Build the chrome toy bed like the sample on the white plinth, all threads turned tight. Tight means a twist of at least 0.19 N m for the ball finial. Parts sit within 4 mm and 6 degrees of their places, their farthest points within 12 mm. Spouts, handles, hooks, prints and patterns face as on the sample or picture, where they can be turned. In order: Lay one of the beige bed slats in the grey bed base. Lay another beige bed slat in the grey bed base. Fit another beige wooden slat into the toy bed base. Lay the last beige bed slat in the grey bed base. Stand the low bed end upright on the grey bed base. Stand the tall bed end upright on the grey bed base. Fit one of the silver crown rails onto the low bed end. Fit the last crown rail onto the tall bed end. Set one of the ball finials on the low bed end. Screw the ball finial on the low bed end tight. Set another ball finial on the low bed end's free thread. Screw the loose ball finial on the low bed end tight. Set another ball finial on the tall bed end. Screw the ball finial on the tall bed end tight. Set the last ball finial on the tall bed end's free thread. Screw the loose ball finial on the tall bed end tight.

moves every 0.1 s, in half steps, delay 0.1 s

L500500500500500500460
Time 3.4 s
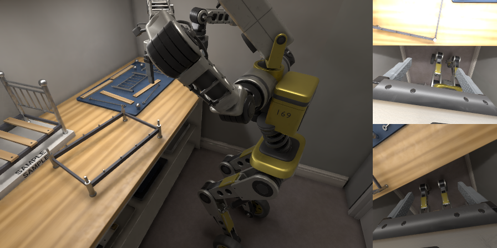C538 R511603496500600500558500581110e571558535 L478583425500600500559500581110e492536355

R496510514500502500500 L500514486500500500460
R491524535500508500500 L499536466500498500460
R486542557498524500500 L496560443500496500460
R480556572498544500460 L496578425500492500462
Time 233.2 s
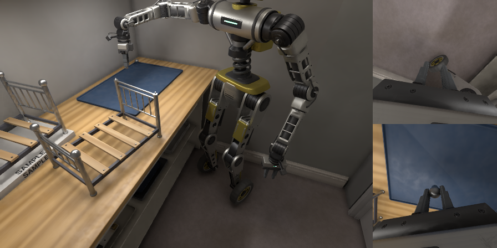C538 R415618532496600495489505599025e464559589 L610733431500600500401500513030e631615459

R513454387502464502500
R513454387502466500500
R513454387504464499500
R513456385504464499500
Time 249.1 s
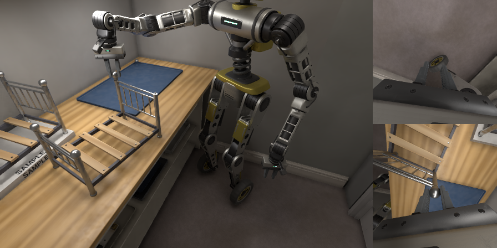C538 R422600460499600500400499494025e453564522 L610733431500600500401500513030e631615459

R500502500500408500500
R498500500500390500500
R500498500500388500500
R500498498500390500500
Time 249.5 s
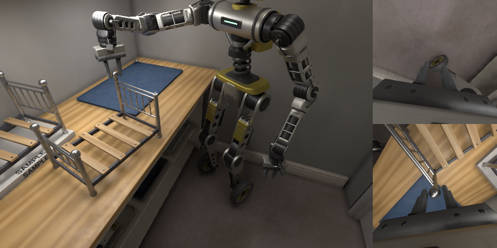C538 R422600460500600500432500427036e453562523 L610733431500600500401500513030e631615459

R498498498500390500500
R500500500500390500500
R500500502500396500500
R500500500500422500500
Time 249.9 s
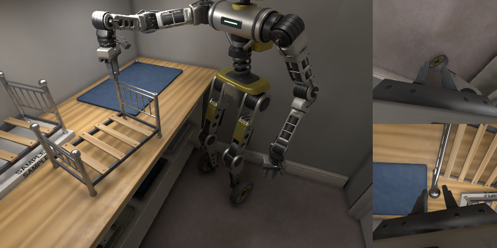C538 R422600460500600500506500400036e452560524 L610733431500600500401500513030e631615459

R500500500500448500500
R500500500500460500500
R500500500500464500500
R500500500500466500500
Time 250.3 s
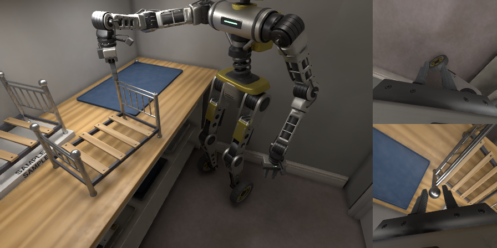C538 R422600460500600500540500408036e452560524 L610733431500600500401500513030e631615459

R500500500500460500500
R500500500500434500500
R500500500500412500500
R500500500500424500500
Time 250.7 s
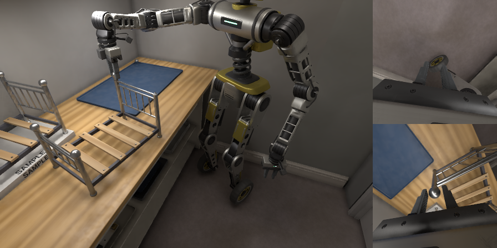C538 R422600460500600500578500437036e452559524 L610733431500600500401500513030e631615459

R500500500500448500500
R500500500500460500500
R498498500500464500500
R498498500500464500500
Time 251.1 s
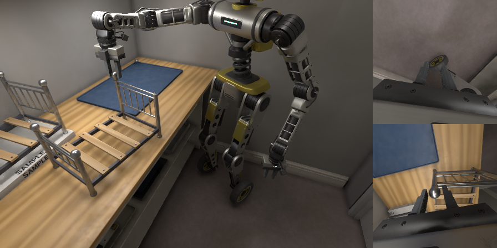C538 R422600460500600500595500467036e452558524 L610733431500600500401500513030e631615459

R500500500500460500500
R502500500500434500500
R500500500500406500500
R500500500500392500500
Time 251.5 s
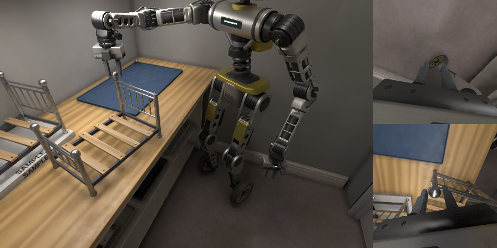C538 R422600460500600500599500517036e452557524 L610733431500600500401500513030e631615459

R500500500500390500500
R500500500500390500500
R500500500500390500500
R500500500500390500500
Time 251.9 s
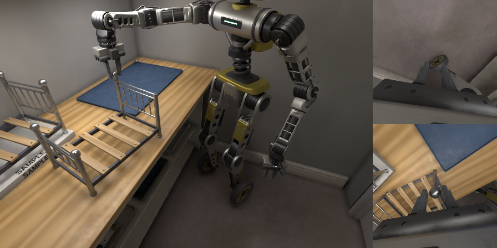C538 R422600460500600500554500584036e452556525 L610733431500600500401500513030e631615459

R500500500500390500500
R500500500500390500500
R500500500500396500500
R500500500500422500500
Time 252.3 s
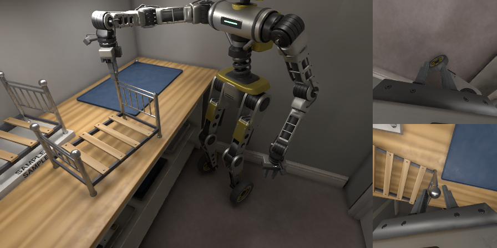C538 R422600460500600500476500597036e452555525 L610733431500600500401500513030e631615459

R500500500500448500500
R500500500500462500500
R500500500500464500500
R500500500500464500500
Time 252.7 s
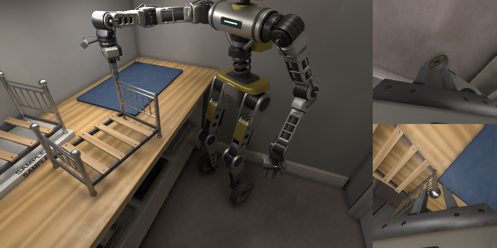C538 R422600460500600500444500583036e452555525 L610733431500600500401500513030e631615459

R500500500500466500482
R500500500500478500500
R500500500500498500500
R500500500500544500500
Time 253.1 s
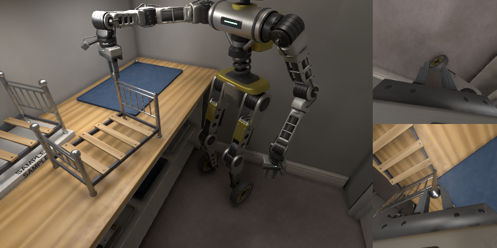C538 R422600460500600500432500574026e451555525 L610733431500600500401500513030e631615459

R500502500500588500500
R500502500500606500490
R500502500500610500500e501512494
R500502500500610500500
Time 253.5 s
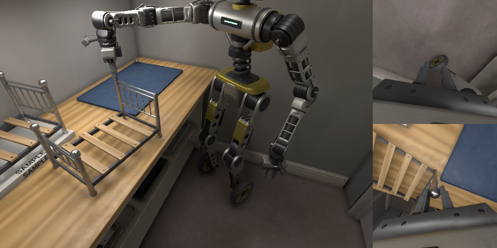C538 R422600460500600500499500600025e452556525 L610733431500600500401500513030e631615459

R500502500500610500500
R500502500500610500500
R500502500500610500500
R500502500500610500500
